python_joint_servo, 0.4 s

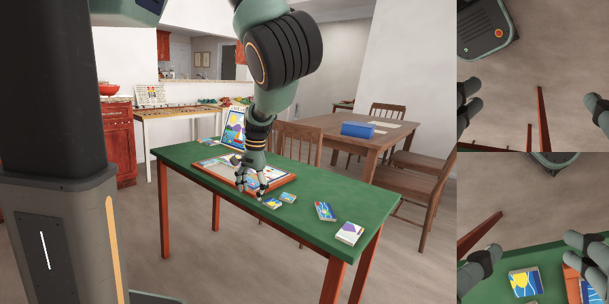R joints -40 32 107 27 -65 -33, 193 -374 65, 0 0 -100, 72 69 0, 61, tips 0 -40 145, 12 39 147, -12 39 147. L joints -23 14 125 13 -102 -110, 290 276 185, 0 0 -100, 47 88 0, 103, tips 0 61 145, 12 -59 147, -12 -59 147. Torso joints 873. Base. Camera -488 -393 422, 94 13 -32, 16 -99 5
right.servo_j([-0.697, 0.565, 1.876, 0.469, -1.138, -0.582])
right.gripper.move(0.061)
right.move_thumb(0.000, -0.040, 0.145)
right.move_index(0.012, 0.039, 0.147)
right.move_middle(-0.012, 0.039, 0.147)
left.servo_j([-0.398, 0.242, 2.190, 0.228, -1.773, -1.913])
left.gripper.move(0.103)
left.move_thumb(0.000, 0.061, 0.145)
left.move_index(0.012, -0.059, 0.147)
left.move_middle(-0.012, -0.059, 0.147)
torso.move(0.873)
base.move(0.000, 0.000, 0.000)

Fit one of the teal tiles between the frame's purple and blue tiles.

right.servo_j([-0.474, 0.719, 1.604, 0.713, -1.123, -1.053])
right.gripper.move(0.062)
left.servo_j([-0.398, 0.241, 2.190, 0.226, -1.774, -1.913])
left.gripper.move(0.104)
left.move_index(0.012, -0.060, 0.147)
left.move_middle(-0.012, -0.060, 0.147)
